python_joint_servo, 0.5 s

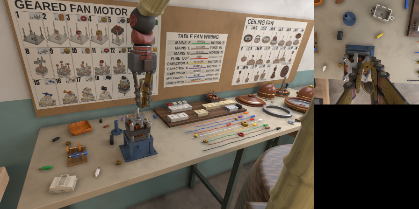R joints -46 17 30 88 0 45 -165, 434 420 200, -1 0 -100, 52 -86 0, 17. Torso joints 273. Camera -174 368 459, 91 -1 -41, 1 -100 4
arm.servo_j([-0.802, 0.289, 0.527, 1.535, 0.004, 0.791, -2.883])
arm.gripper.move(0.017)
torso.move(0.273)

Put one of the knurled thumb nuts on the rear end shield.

arm.servo_j([-0.803, 0.312, 0.550, 1.536, 0.001, 0.740, -2.867])
arm.gripper.move(0.000)
